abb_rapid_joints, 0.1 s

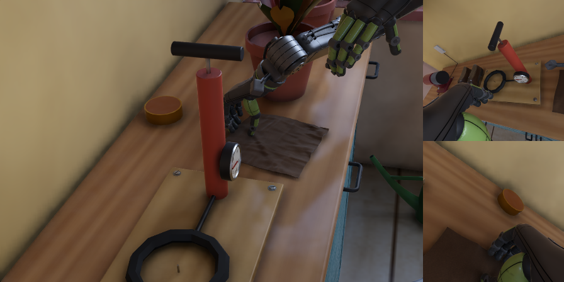R joints 28 43 -32 94 14 -88 75, 515 -384 18, -1 0 -100, 63 -77 -1, 29, tips 15 25 124, 21 69 125, 4 69 125, -13 70 121, -27 72 109. L joints 110 5 -89 104 73 -94 98, 418 -85 305, 0 0 -100, -100 0 0, 96, tips 15 12 123, 21 -106 124, 4 -106 125, -13 -107 122, -28 -104 102. Torso joints 459. Camera 910 589 700, -26 -79 -56, -93 35 -6
T_ROB_R: MoveAbsJ [28.0,42.9,-32.4,94.0,14.3,-87.9,75.3], vmax, fine, tool0;
T_ROB_R: g_MoveTo 29.4;
T_ROB_R: Set_thumb [14.9,24.7,124.3];
T_ROB_R: Set_index [21.2,69.1,125.3];
T_ROB_R: Set_middle [4.0,69.2,125.3];
T_ROB_R: Set_ring [-12.7,69.8,121.4];
T_ROB_R: Set_little [-27.4,71.7,109.0];
T_ROB_L: MoveAbsJ [109.8,4.5,-88.7,103.8,73.2,-93.9,98.5], vmax, fine, tool0;
T_ROB_L: g_MoveTo 96.0;
T_ROB_L: Set_thumb [15.0,12.0,123.1];
T_ROB_L: Set_index [21.1,-105.6,124.2];
T_ROB_L: Set_middle [4.0,-106.2,125.3];
T_ROB_L: Set_ring [-12.6,-106.9,121.5];
T_ROB_L: Set_little [-28.2,-104.4,102.2];
Set_torso [458.9];

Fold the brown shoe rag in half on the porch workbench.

T_ROB_R: MoveAbsJ [28.4,43.2,-33.7,93.2,14.5,-86.9,76.2], vmax, fine, tool0;
T_ROB_R: g_MoveTo 29.8;
T_ROB_R: Set_thumb [15.0,23.8,124.3];
T_ROB_R: Set_index [21.1,69.1,125.3];
T_ROB_R: Set_middle [4.0,69.3,125.2];
T_ROB_R: Set_little [-27.3,71.9,109.0];
T_ROB_L: MoveAbsJ [109.8,4.5,-88.7,103.7,73.3,-93.9,98.3], vmax, fine, tool0;
Set_torso [458.1];
